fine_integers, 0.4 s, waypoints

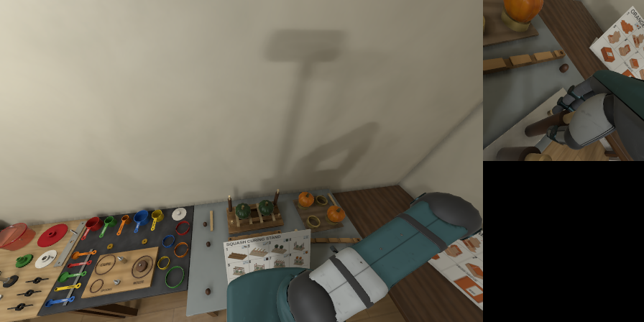R 207 -350 127, -5 13 -99, 35 -93 -14, 17, tips 16 31 124, 24 62 126, 6 63 125. Base. Camera 23 166 1033, 73 -6 -68, -8 -100 0
20683,-34984,12718,-29588,-5329,355,1667,1567,3067,12421,2381,6196,12568,605,6272,12535,0,0,0

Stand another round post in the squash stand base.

20680,-34975,14006,-29571,-5338,340,185,1669,4324,12045,2233,5427,12324,593,5525,12225,-1,0,1
